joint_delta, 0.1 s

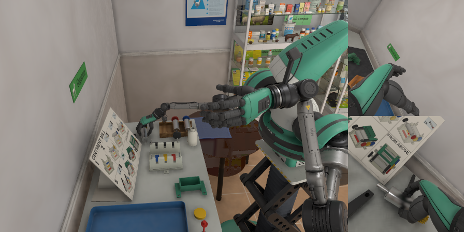R joints 22 47 2 52 70 -39 -37, 539 -602 24, 21 -2 -98, 97 -9 21, 33, tips 15 22 124, 23 70 125, 7 70 125, -10 42 56, -22 41 51. L joints 78 46 -17 126 43 -95 124, 460 194 672, 74 -66 -11, -66 -75 4, 96, tips 15 12 123, 21 -106 124, 4 -106 125, -13 -107 122, -28 -104 102. Torso joints 330. Base. Camera 708 724 986, -22 -82 -53, -96 27 -2

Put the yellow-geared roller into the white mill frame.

R492506502517495496517485t503529491i498485496m499486495r499500500l500500500 L499501502501501500500500 B500500500
